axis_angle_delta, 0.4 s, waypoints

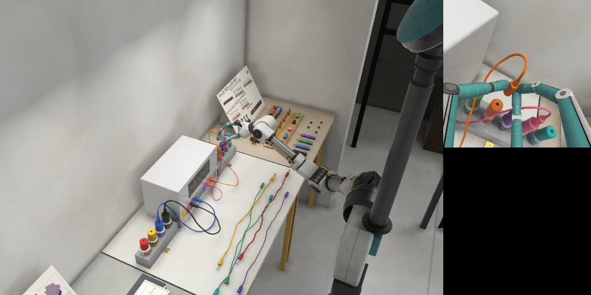R 817 -536 1066, 86 2 -51, 3 -100 1, 6, tips 0 -20 197, 3 2 199, -4 1 200. Base. Camera -9 978 2341, 37 -69 -62, -88 -47 0

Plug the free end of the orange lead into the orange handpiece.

position: 0.1 0.0 -2.5; rotation: -0.81 0.58 -0.07 1.4; gripper: 3.0; thumb: 0.0 2.0 -0.6; index: -3.0 -1.7 -1.7; middle: 3.2 -1.7 -1.8
base: 0.0 0.0 0.0
